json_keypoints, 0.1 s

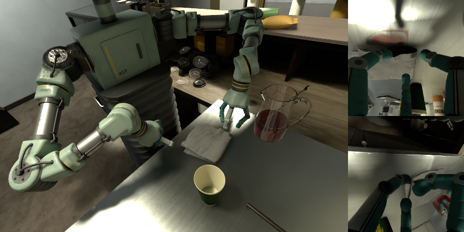R 336 -50 973, -5 45 -89, 20 88 44, 10, tips 0 0 147, 17 10 109, -17 10 108. L 451 199 975, 5 -34 -94, 65 72 -22, 56, tips 0 36 146, 31 -18 147, -31 -18 147. Camera 769 -218 1519, -65 35 -68, 59 79 -15
{"right": {"points": [342.2, -104.8, 1080.2, 333.3, -63.5, 966.9, 339.5, -37.1, 980.0], "thumb": [0.0, 0.2, 147.1], "index": [16.9, 10.0, 108.8], "middle": [-16.6, 9.7, 108.3]}, "left": {"points": [444.9, 239.4, 1088.2, 476.1, 226.6, 966.9, 426.7, 171.6, 983.7], "thumb": [0.0, 36.3, 146.4], "index": [31.0, -18.1, 146.7], "middle": [-30.8, -17.9, 147.0]}}

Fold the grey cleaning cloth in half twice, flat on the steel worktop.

{"right": {"points": [342.0, -104.8, 1080.2, 333.1, -63.6, 966.8, 339.3, -37.0, 980.1], "thumb": [0.0, 0.0, 147.2], "index": [16.8, 9.9, 108.7], "middle": [-17.0, 9.6, 108.1]}, "left": {"points": [444.7, 239.7, 1088.2, 476.1, 226.7, 967.1, 426.8, 171.8, 983.8], "thumb": [0.0, 35.6, 146.4], "index": [31.7, -18.2, 146.6], "middle": [-30.9, -17.9, 147.0]}}
